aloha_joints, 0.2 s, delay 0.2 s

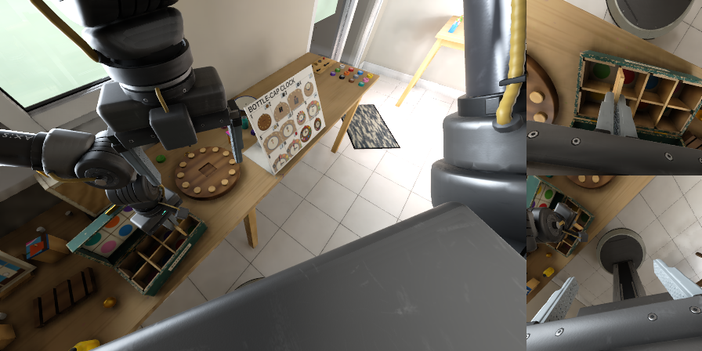R joints 137 3 -85 116 -71 44 -147, 317 5 445, 0 0 -100, 0 -100 0, 110. L joints 101 19 -121 123 -62 -5 -131, 410 155 117, -1 1 -100, -63 77 1, 4. Torso joints 736. Base. Head -20 54. Camera 119 -25 662, 55 -20 -81, -34 -94 0
[1.766, 0.326, -2.112, 2.149, -1.073, -0.087, -2.279, 0.03, 2.394, 0.054, -1.488, 2.023, -1.237, 0.775, -2.569, 1.00, 0.736, 0.000, 0.000, 0.000, -0.352, 0.949]

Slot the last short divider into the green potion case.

[1.758, 0.325, -2.115, 2.141, -1.070, -0.099, -2.291, 0.00, 2.393, 0.054, -1.489, 2.023, -1.237, 0.775, -2.569, 1.00, 0.736, 0.000, 0.000, 0.000, -0.350, 0.949]
